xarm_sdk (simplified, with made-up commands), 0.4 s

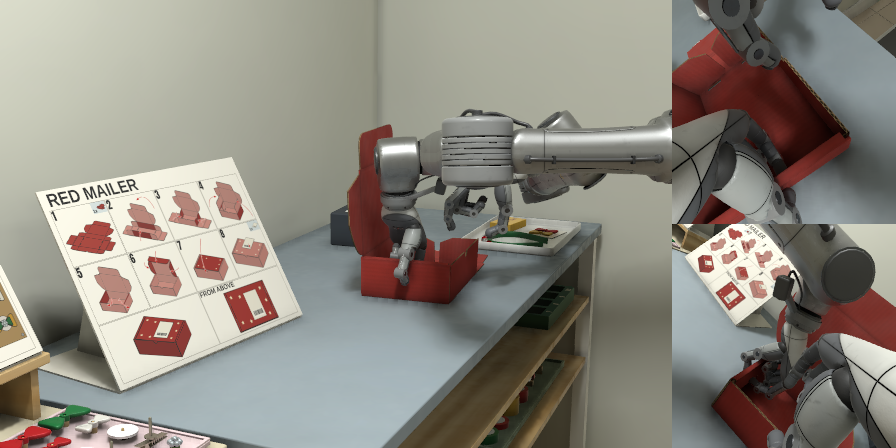R 520 24 882, 24 6 -97, 94 24 24, 34, tips 14 18 124, 17 88 130, 7 47 80, -11 44 71. L 624 90 788, 1 44 -90, 4 90 44, 5, tips 17 -34 122, 20 -62 120, 7 -48 68, -11 -47 60. Camera 222 1728 1259, 30 -93 -21, -95 -31 0
right.set_servo_cartesian([519.6, 23.8, 882.4, 165.9, 0.0, 104.2])
right.set_gripper_position(275)
right.move_thumb(14.1, 17.8, 124.2)
right.move_index(16.5, 88.0, 130.0)
right.move_middle(6.5, 47.2, 80.4)
right.move_ring(-10.8, 43.5, 71.4)
left.set_servo_cartesian([624.0, 90.5, 787.5, 154.0, -0.6, 177.6])
left.set_gripper_position(42)
left.move_thumb(17.0, -33.8, 121.6)
left.move_index(19.8, -61.8, 120.4)
left.move_middle(7.0, -48.3, 68.0)
left.move_ring(-10.8, -46.7, 60.0)

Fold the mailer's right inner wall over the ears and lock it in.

right.set_servo_cartesian([549.3, -75.4, 883.0, 168.4, 0.7, 121.2])
right.set_gripper_position(206)
right.move_thumb(15.0, 24.0, 122.3)
right.move_index(16.6, 78.7, 123.1)
right.move_middle(6.5, 47.2, 80.5)
right.move_ring(-10.8, 43.5, 71.1)
left.set_servo_cartesian([623.6, 87.2, 805.0, 158.4, -0.6, 177.6])
left.set_gripper_position(206)
left.move_thumb(14.5, -18.9, 121.6)
left.move_index(16.4, -79.7, 122.6)
left.move_middle(7.0, -46.1, 76.5)
left.move_ring(-10.8, -45.4, 66.4)
